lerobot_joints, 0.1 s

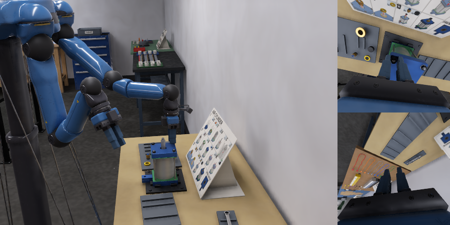R joints 40 4 140 0 -113 -1, 382 -470 332, 39 -33 -86, 64 77 -1, 19. L joints -34 49 43 0 -92 -139, 593 -125 189, 0 0 -100, 13 -99 0, 19. Torso joints 845. Base. Camera 504 -1656 843, 5 95 -32, 100 -6 -3
{"right_j1.pos": 39.9, "right_j2.pos": 4.0, "right_j3.pos": 139.8, "right_j4.pos": -0.1, "right_j5.pos": -112.7, "right_j6.pos": -0.5, "right_grip.pos": 20, "left_j1.pos": -33.6, "left_j2.pos": 48.8, "left_j3.pos": 43.3, "left_j4.pos": 0.1, "left_j5.pos": -92.3, "left_j6.pos": -139.1, "left_grip.pos": 20, "t1.pos": 844.6, "forward.pos": 0.0, "left.pos": 0.0, "turn_left.pos": 0.0}

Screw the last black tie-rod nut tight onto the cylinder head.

{"right_j1.pos": 40.0, "right_j2.pos": 3.9, "right_j3.pos": 139.8, "right_j4.pos": -0.1, "right_j5.pos": -112.7, "right_j6.pos": -0.6, "right_grip.pos": 20, "left_j1.pos": -33.6, "left_j2.pos": 48.5, "left_j3.pos": 43.9, "left_j4.pos": 0.2, "left_j5.pos": -92.5, "left_j6.pos": -112.6, "left_grip.pos": 20, "t1.pos": 844.6, "forward.pos": 0.0, "left.pos": 0.1, "turn_left.pos": 0.0}
